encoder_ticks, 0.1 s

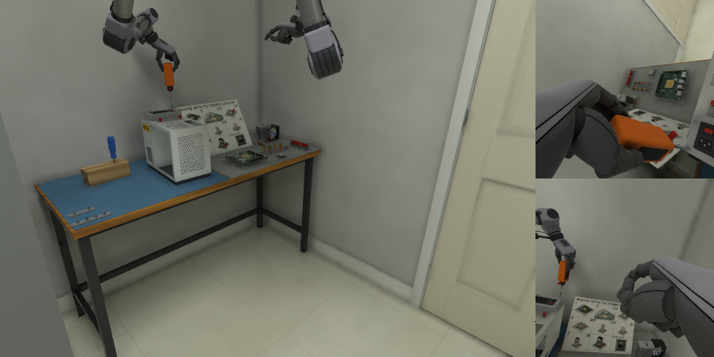R joints -7 21 136 62 -65 -6, 418 -141 1331, 13 60 -79, 75 46 47, 0, tips 33 78 95, 26 110 121, 5 40 64, -11 38 58, -27 36 55. L joints 23 31 88 60 -85 -74, 560 390 1226, 27 10 -96, -31 95 2, 35, tips 17 -20 124, 23 -71 126, 5 -69 125, -12 -43 56, -28 -40 51. Torso joints 802. Base. Camera -1040 -328 1353, 91 13 -38, 14 -99 1
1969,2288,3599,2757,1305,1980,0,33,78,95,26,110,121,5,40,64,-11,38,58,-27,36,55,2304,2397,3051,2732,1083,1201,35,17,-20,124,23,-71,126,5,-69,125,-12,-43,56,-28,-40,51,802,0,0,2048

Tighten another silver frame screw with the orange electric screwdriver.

1970,2286,3598,2756,1304,1979,0,33,78,95,26,110,121,5,40,64,-11,38,58,-27,35,55,2295,2397,3069,2718,1096,1239,20,16,-64,106,21,-43,116,5,-49,116,-12,-43,55,-27,-40,51,802,0,0,2048
